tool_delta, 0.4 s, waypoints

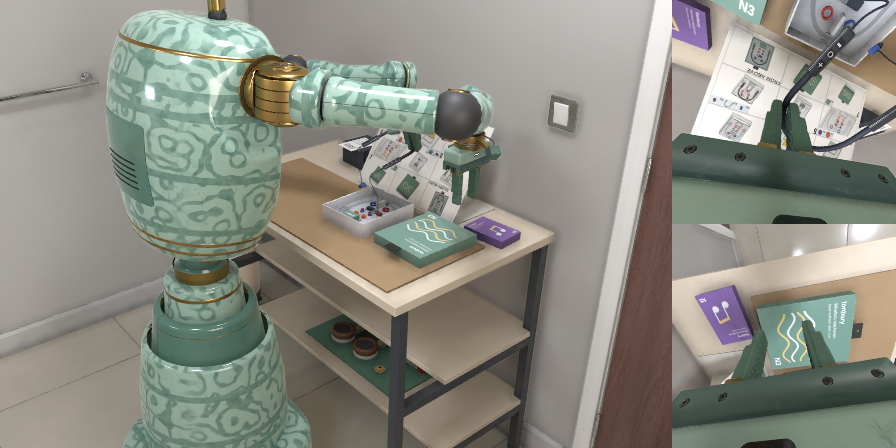R 286 693 1498, 0 100 -1, -75 0 -66, 43. L 190 645 1695, 25 90 35, -79 -2 61, 7. Base. Camera 844, 0 45 89, 100 1 0

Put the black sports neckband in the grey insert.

R500500500 L519536512482492493498
